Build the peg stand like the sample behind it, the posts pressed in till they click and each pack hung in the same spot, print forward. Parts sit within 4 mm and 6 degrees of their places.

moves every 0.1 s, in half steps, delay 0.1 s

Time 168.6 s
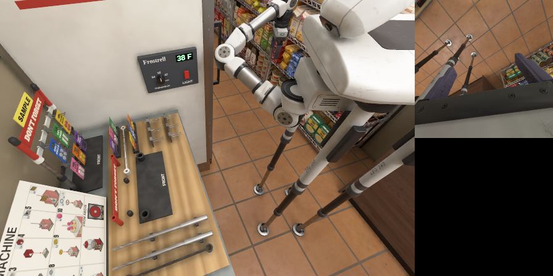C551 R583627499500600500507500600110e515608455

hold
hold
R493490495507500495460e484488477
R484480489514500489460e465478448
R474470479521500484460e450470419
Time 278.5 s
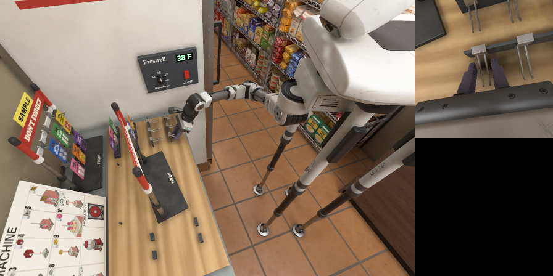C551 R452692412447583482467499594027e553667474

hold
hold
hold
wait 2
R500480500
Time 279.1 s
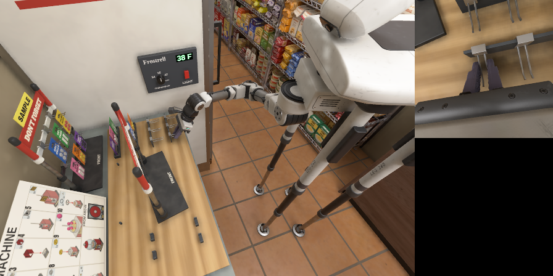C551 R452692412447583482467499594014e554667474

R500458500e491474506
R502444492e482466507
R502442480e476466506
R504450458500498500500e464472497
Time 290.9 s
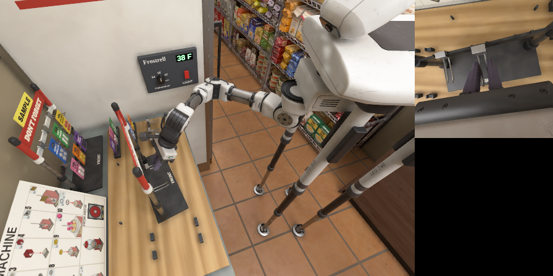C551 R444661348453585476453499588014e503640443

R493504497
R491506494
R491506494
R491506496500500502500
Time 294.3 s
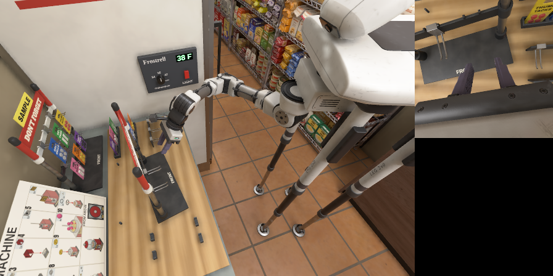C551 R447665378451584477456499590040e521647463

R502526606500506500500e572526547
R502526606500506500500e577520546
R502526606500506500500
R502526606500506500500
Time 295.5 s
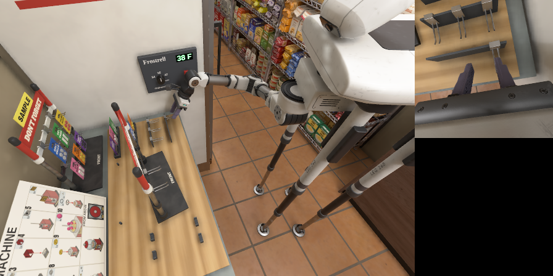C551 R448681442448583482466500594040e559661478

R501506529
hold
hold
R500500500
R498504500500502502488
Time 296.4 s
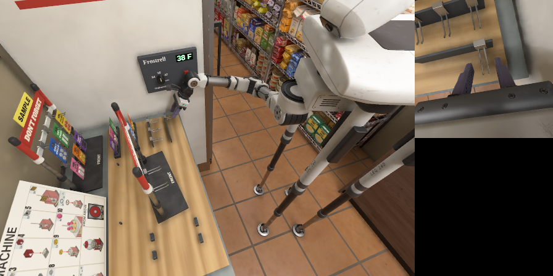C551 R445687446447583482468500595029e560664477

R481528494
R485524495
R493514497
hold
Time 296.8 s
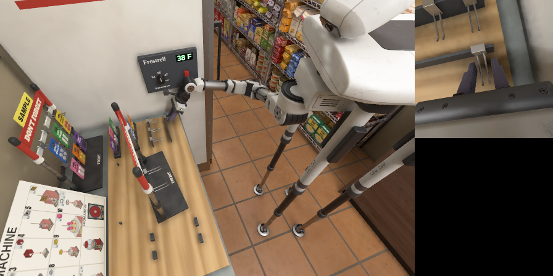C551 R441692445447583482468500595028e557666476

hold
R500500500500500500472
hold
hold
hold
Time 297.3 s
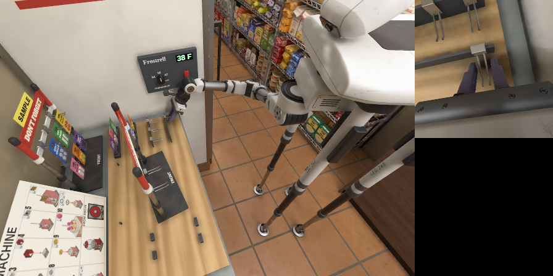C551 R441692445447583482468500595019e557666476

hold
hold
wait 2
R500478500e497482506
R500456498e494472509
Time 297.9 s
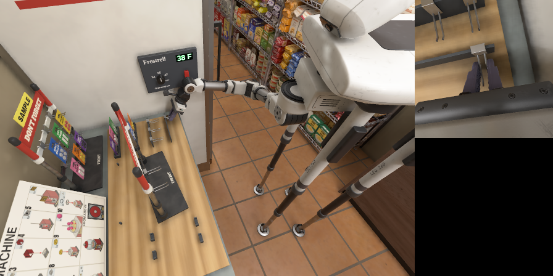C551 R441691445447583482468500595014e557665476

R500440490e488466510
R501440476
R500448449500496500500
R501460421500494500500
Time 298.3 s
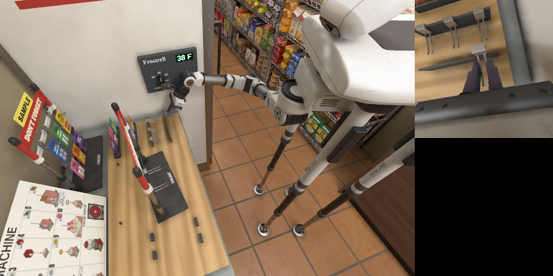C551 R442680441447583482468499595014e555660478

R503468403500494500500e459478492
R504470397500494498500e451474488
R503470393500492498500e448474486
R503470391500492500500
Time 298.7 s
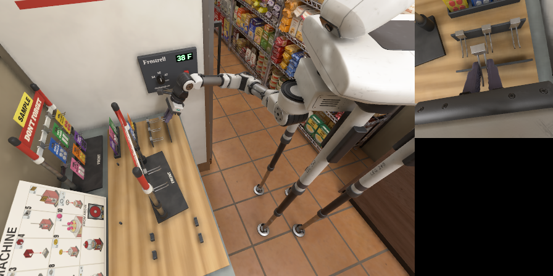C551 R442673420449584480463499593014e546655476

R503470393500492500500
R503468393500492498500
R505468393500494498500e433466467
R503470393500494500500e434464463
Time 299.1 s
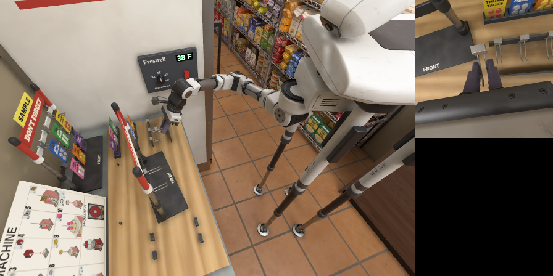C551 R443666397451584478458499591014e533650471

R502472396500492500500e435468457
R499474402500492498500e434470450
R484484415e441476450
R469496431e448486451
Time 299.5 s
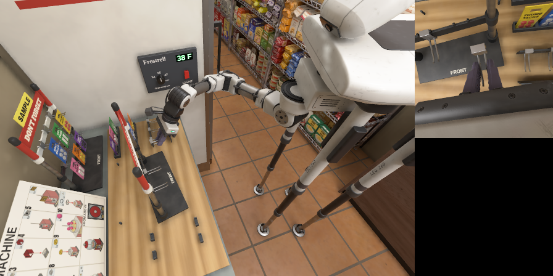C551 R442660373453585476453499588014e515641459

R462506454500498502500
R463512470
R476508487
hold
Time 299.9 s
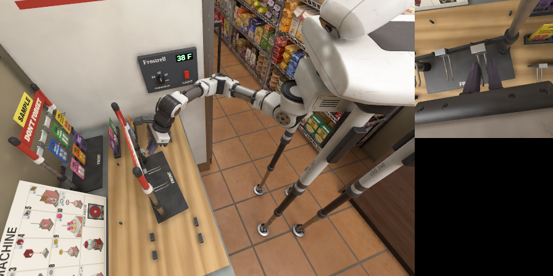C551 R435662366453585476453499588014e510641453

hold
hold
R500500500
R496502497
R493504495
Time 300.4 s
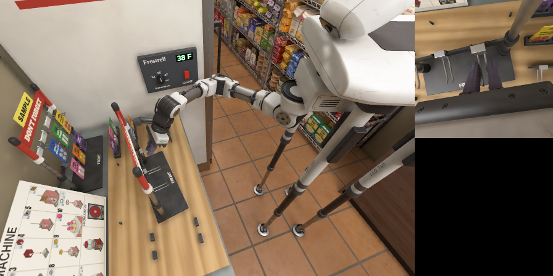C551 R435662366452584476453499588014e509641452

R491506494
R491506496498500500500
R493506497
R493506495
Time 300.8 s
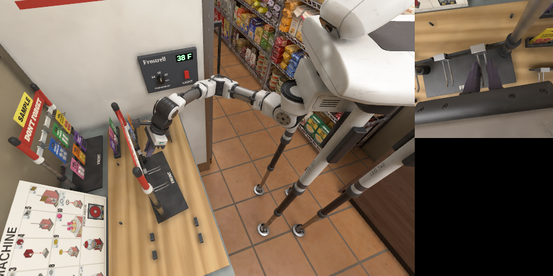C551 R433663365453585475453499588014e508642451

R493508495
R494508497
R498510500
R500510500
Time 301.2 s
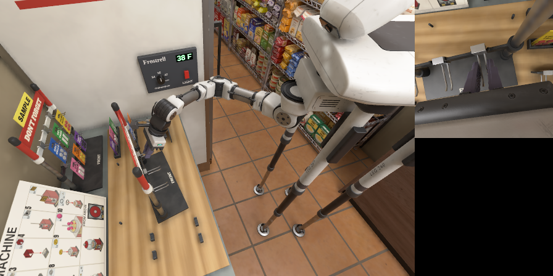C551 R432665364453584475453500588014e508643450

R500512500
R500512500
R502512500500498498500
R502510500
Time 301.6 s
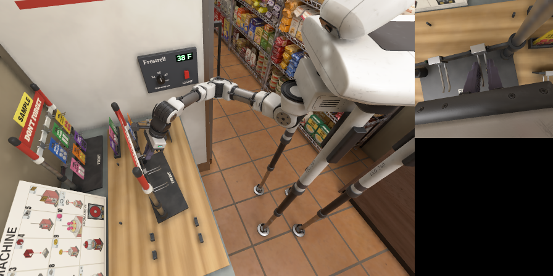C551 R432667364453584475453500588014e508644450

R502506500500500500500
R500502500
R500500500
hold
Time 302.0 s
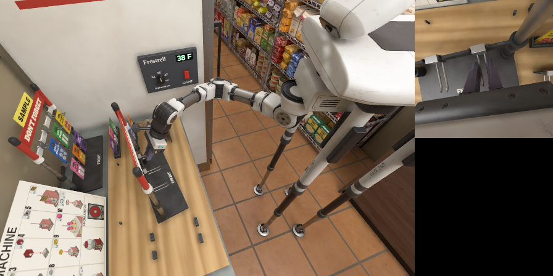C551 R432668364453585475452500588014e508645450

R500500500500500500513
hold
hold
hold
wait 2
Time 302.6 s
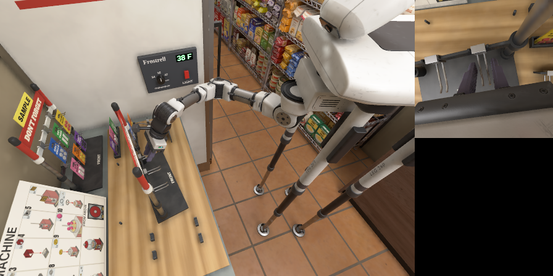C551 R432668364453585475452500588027e508645450

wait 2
R509482506e505486507
R520466512500500500513e508474514
R526460523500502500500e513478519
R526470534500504498500e520490524
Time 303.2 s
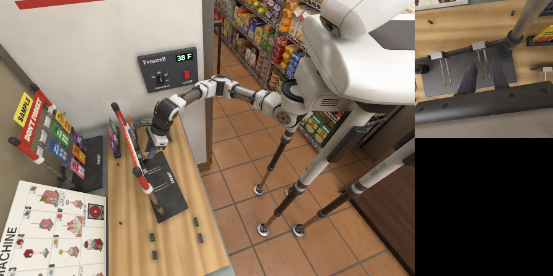C551 R435664366453585475452500588027e509642452

R519488549503508496500e525494529
R516514566503512496500e534506535
R509532581502512498500e545522541
R503542588500512498500e553530543
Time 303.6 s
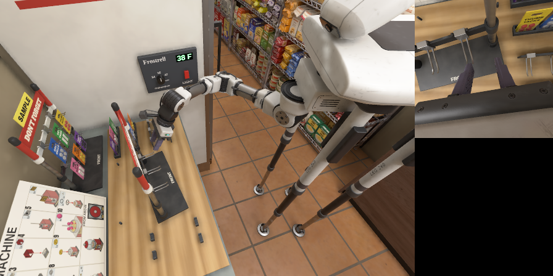C551 R439663378453586479458499591040e515642458

R499550587500512500500e557536542
R496554585499510504500e560540538
R492554580499506506500
R490548571499504506500
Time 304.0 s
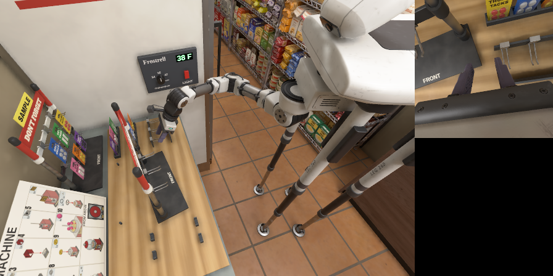C551 R438675398450585482466499594040e530652468

R491538555499504504500
R493528537497504504500
R496516520
R498506508500500500500
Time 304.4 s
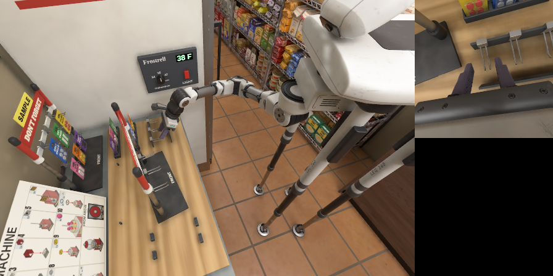C551 R436682407447583482468500595040e537658471

hold
hold
R489516496500500500488
R479532492e488508489
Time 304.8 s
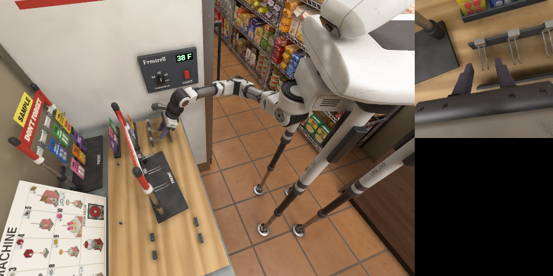C551 R436682407447583482468499595040e536657471

R475538491e488510489
R477534491
R481530492
R485524495
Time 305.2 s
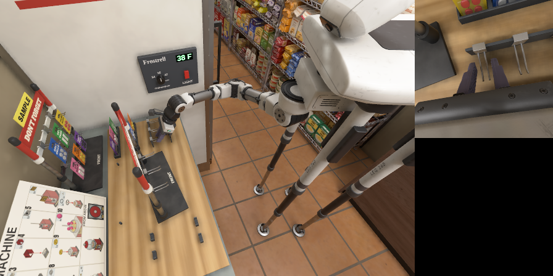C551 R431690405447583482468500595028e533660467

R493514497
R498504500
hold
R500498500500500500472
hold
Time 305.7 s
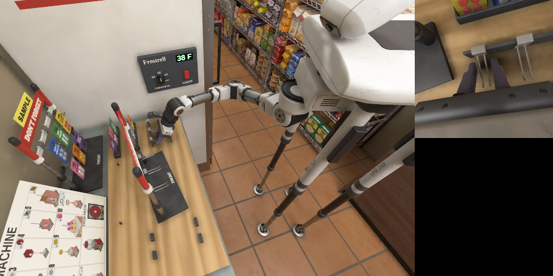C551 R430692405447583482468500595028e532661467

R500500500
hold
hold
hold
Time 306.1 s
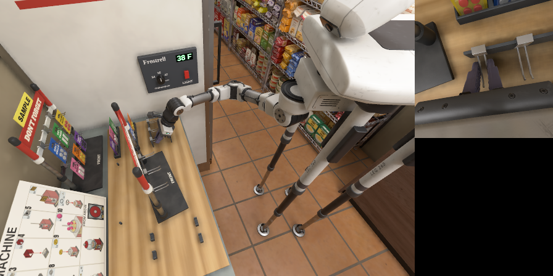C551 R430692405447583482467500595014e532661467

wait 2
R500480500
R500458498
R503440493e491466506
R507432483e485460503
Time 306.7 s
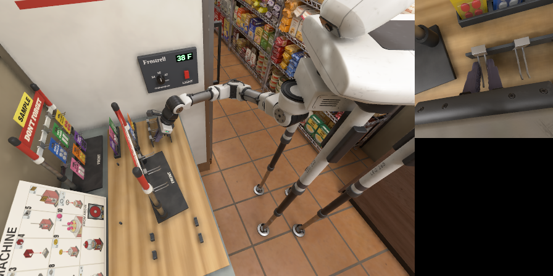C551 R430686405447583482468500595014e531657467

R517432463500498500500e480462498
R528436442500496500500e473466491
R532438429500494500500e468466486
R535438423500494500500e467464483
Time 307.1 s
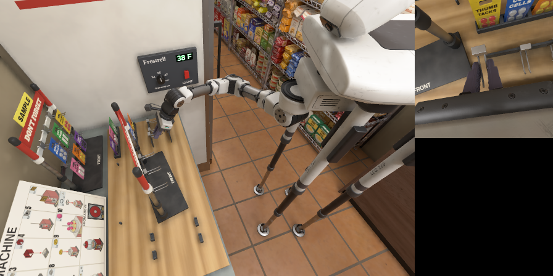C551 R434672395448583482466499594014e526649466

R536438421500494498500e460460476
R536438421500494498500e460460474
R536438421500494498500e459456470
R538440422500494500500e458454463
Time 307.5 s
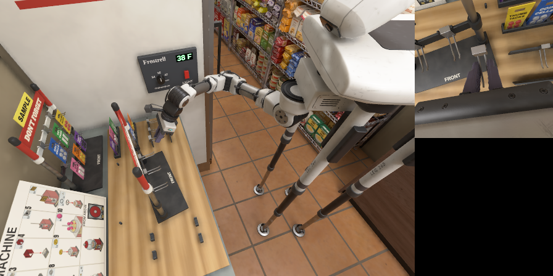C551 R441660381449584480462499593014e519643462

R536440421500494500500e457452459
R536438421500494500500e455452457
R536438421500494498500e459450451
R538438422e460448445
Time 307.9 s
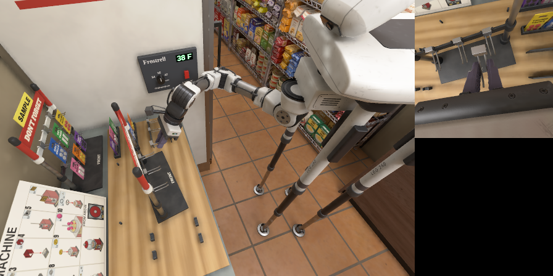C551 R449647364450584478459499591014e510633454

R538438422500496498500e462448442
R536438421500494500500e467448441
R531442425500494500500e471452439
R524450431500494500500e475458440
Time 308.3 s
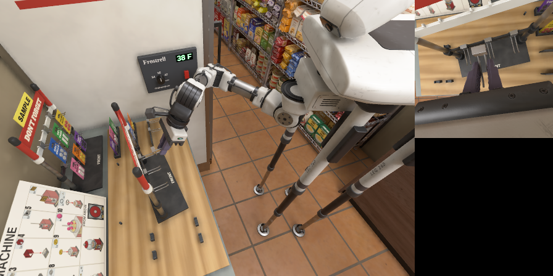C551 R457634347452584477455499589014e502621441

R504468440e480468447
R483486450
R470502464
R466510475500498500500
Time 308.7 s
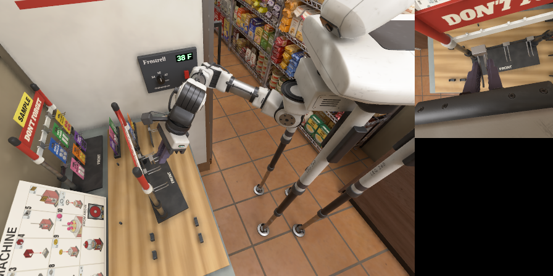C551 R458627334453585476453499588014e497614430

R478508488
hold
hold
hold
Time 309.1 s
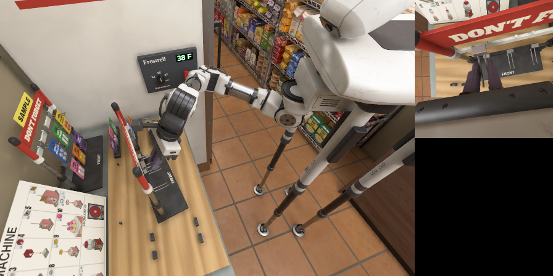C551 R454628330453585475452499588014e496615426

R498500500
R494502497
R493504497
R493506497
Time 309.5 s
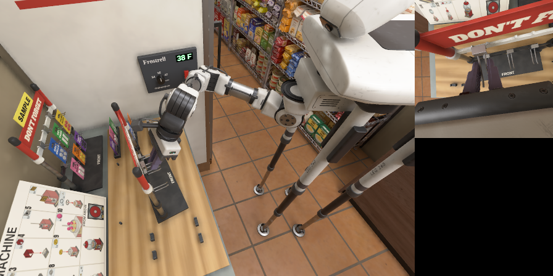C551 R453628330453585475452499588014e496615426

R493506495
R491506494498500500500
R491506494
R493506497
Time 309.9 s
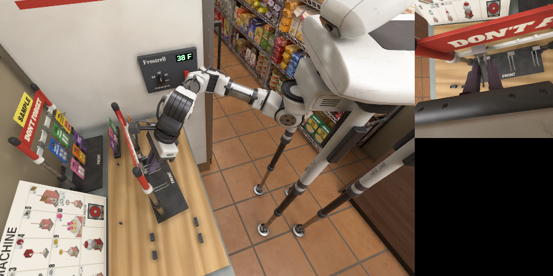C551 R451629329453585475452499588014e495616425

R496508497
R498510500
R500512500
R500512502
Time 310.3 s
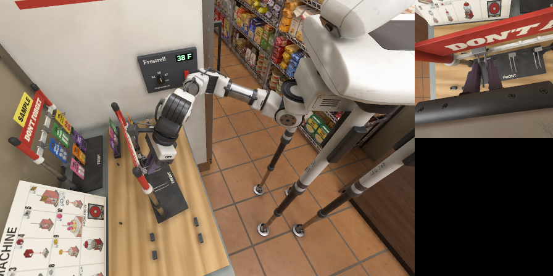C551 R450631329453585475452500588014e495617425

R500512500
R500510500
R502510500
hold
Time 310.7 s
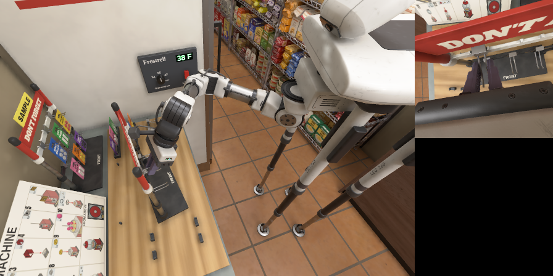C551 R450634329453585475452500588014e495619425

R500502500
hold
hold
R500500500500500500513
hold
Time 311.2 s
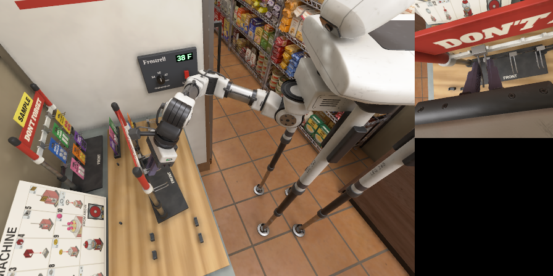C551 R450635329453585475452500588014e495619425

hold
hold
hold
hold
R511480506e505482505
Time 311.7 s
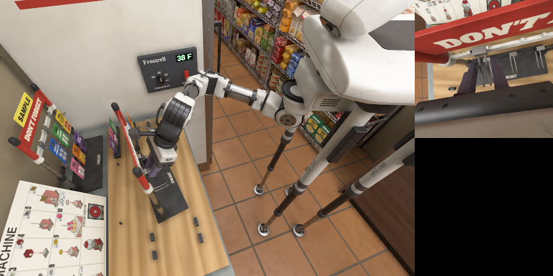C551 R450634329453585475452500588027e495619425

R522462514500502500513
R522458525502504502500
R513472537503508505500
R495494558504516509500
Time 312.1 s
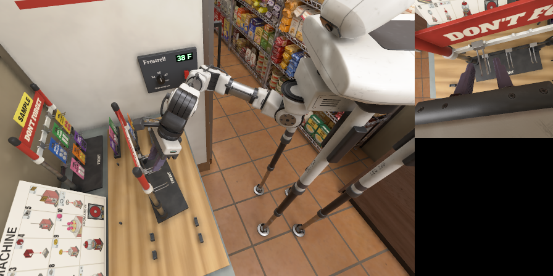C551 R454628333451584476454499589040e496615427

R479516575504522513500
R472532590506526513500e530510565
R470538600506526513500e534514566
R470540602506524513500e538522568
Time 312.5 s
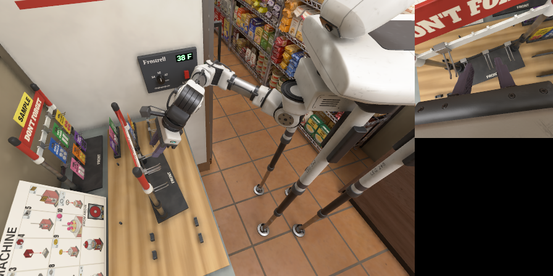C551 R449633353440579490472491596040e503617441

R471544598504520511500e538530565
R471550596503516507500e541532561
R473552595503512505500e545538562
R476554593502506502500e548546558
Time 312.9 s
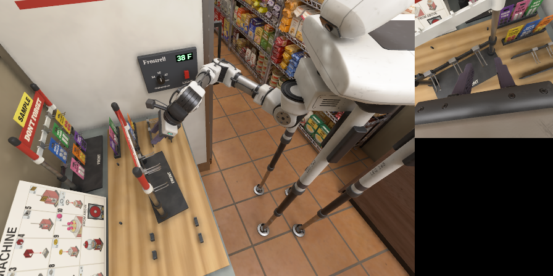C551 R443641371435576499484488598040e510622452

R476556589500502500500e552548557
R477560587498498498500e555550554
R479564586497496495500
R482566584495492493500
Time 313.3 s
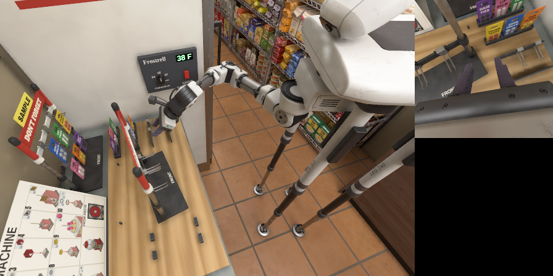C551 R438655392435576498484489598040e524635466

R482568582496490491500e558548538
R482568580494488491500e555542531
R482568580494488491500e548538524
R483566578494488491500e540540516
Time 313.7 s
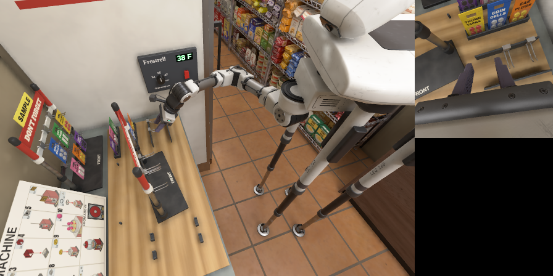C551 R434668408440580490476494597040e533643472

R484560572496488491500
R489550557497490493500
R492536541497494495500
R496518522498498498500
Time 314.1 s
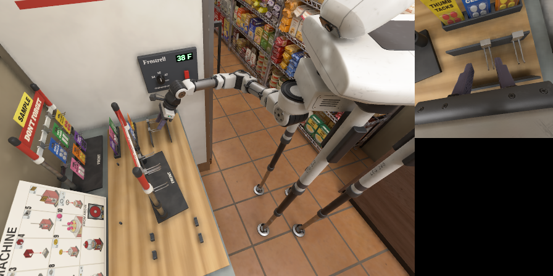C551 R431681422447583483468499595040e540651474

hold
hold
hold
hold
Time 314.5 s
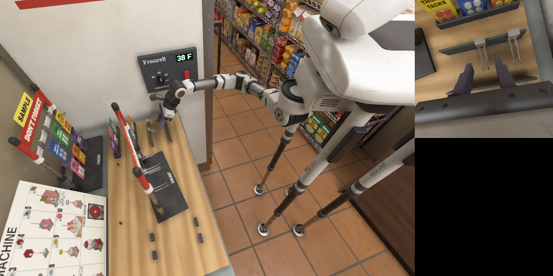C551 R431682423447583482468499595040e541652474

R489516496500500500488
R479532494
R475538491
R477534491e484508489
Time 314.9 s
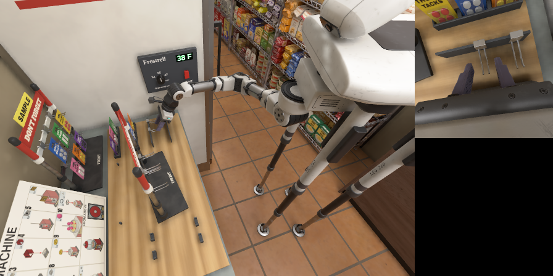C551 R427687422447583482468500595036e538654472

R481530492
R486524497
R493514497
hold
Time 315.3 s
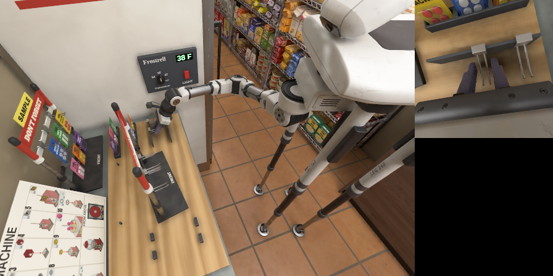C551 R424692421447583482468500595028e536656471

R500500500
R500500502500500500472
hold
R500500500
hold
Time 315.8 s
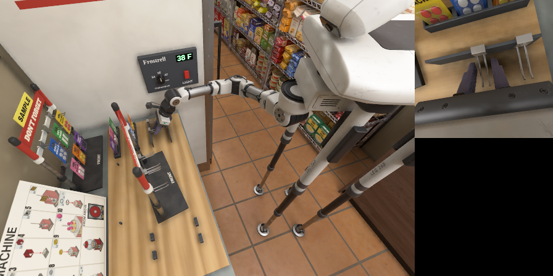C551 R424692421447583482468500595027e536656471

hold
hold
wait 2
R500480500
R500460498
